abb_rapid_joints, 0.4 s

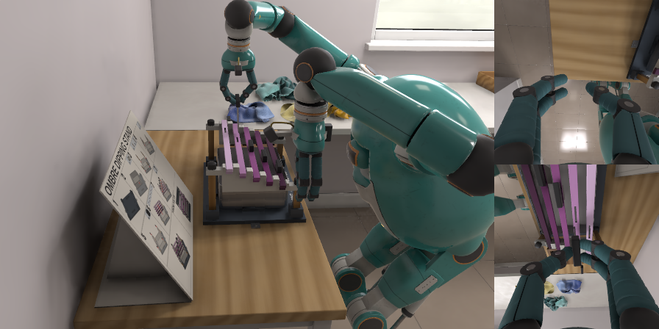R joints 149 50 -88 84 -62 108 -115, 493 -89 267, -1 -19 -98, 100 0 -1, 7, tips 0 -13 145, 12 11 147, -12 11 146. L joints 137 107 -78 115 -63 108 -48, 388 367 229, 0 0 -100, 1 -100 0, 27, tips 0 23 146, 12 -22 147, -12 -21 146. Torso joints 355. Base. Camera 562 1111 648, -8 -89 -44, -100 7 3
T_ROB_R: MoveAbsJ [149.5,50.3,-87.5,84.0,-62.2,107.6,-114.7], vmax, fine, tool0;
T_ROB_R: g_MoveTo 6.7;
T_ROB_R: Set_thumb [0.0,-12.7,144.9];
T_ROB_R: Set_index [11.5,10.9,146.6];
T_ROB_R: Set_middle [-11.5,11.3,146.1];
T_ROB_L: MoveAbsJ [136.6,107.5,-77.8,115.4,-63.0,108.0,-47.7], vmax, fine, tool0;
T_ROB_L: g_MoveTo 27.0;
T_ROB_L: Set_thumb [0.0,22.6,145.6];
T_ROB_L: Set_index [11.5,-21.6,146.8];
T_ROB_L: Set_middle [-11.5,-21.3,146.5];
Set_torso [355.0];
Set_base [0.0,0.0,0.0];

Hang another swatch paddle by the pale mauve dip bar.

T_ROB_R: MoveAbsJ [149.7,47.0,-87.0,83.0,-63.0,106.6,-112.6], vmax, fine, tool0;
T_ROB_R: g_MoveTo 0.0;
T_ROB_R: Set_thumb [0.0,2.3,137.9];
T_ROB_R: Set_index [11.5,-1.0,141.7];
T_ROB_R: Set_middle [-11.5,0.0,141.7];
T_ROB_L: g_MoveTo 27.2;
T_ROB_L: Set_thumb [0.0,22.6,145.7];
T_ROB_L: Set_index [11.5,-21.9,146.3];
T_ROB_L: Set_middle [-11.5,-21.4,146.0];
Set_base [0.2,0.1,0.0];
